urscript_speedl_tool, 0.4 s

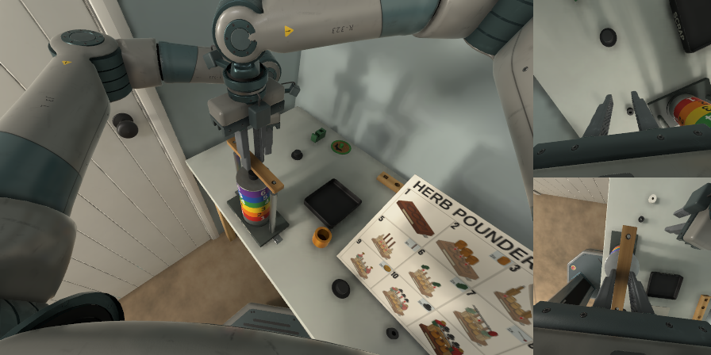R -31 361 330, 1 100 0, 80 -1 60, 25. L -4 510 530, 1 100 1, 33 0 -94, 39. Base. Head 8 52. Camera 625, 0 79 61, 100 0 0

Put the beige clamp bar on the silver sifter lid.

speedl(in_tool([-0.001, 0.000, 0.050, 0.00, 0.00, 0.00]), a=5) # right
rq_move(216) # right
speedl(in_tool([0.000, 0.000, 0.000, 0.00, 0.00, 0.00]), a=5) # left
rq_move(177) # left
set_base([0.000, 0.000, 0.000])
set_head([0.00, 0.00])
